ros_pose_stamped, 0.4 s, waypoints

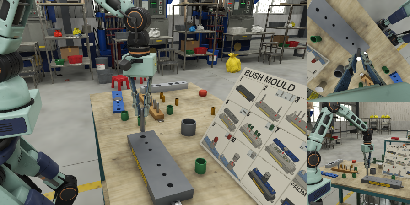R 460 -211 135, 1 0 -100, -87 50 -1, 17. Base. Camera 289 -852 431, 29 88 -38, 95 -32 -1
pose: {position: {x: 0.4604, y: -0.2110, z: 0.1350}, orientation: {x: -0.500, y: 0.866, z: -0.004, w: 0.002}}
gripper: {position: 0.0170}
base: {forward: 0.0000, left: 0.0000, turn_left: 0.000}

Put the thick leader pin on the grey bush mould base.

pose: {position: {x: 0.4598, y: -0.2098, z: 0.1281}, orientation: {x: -0.500, y: 0.866, z: -0.003, w: 0.006}}
gripper: {position: 0.0092}
base: {forward: 0.0000, left: -0.0002, turn_left: 0.000}
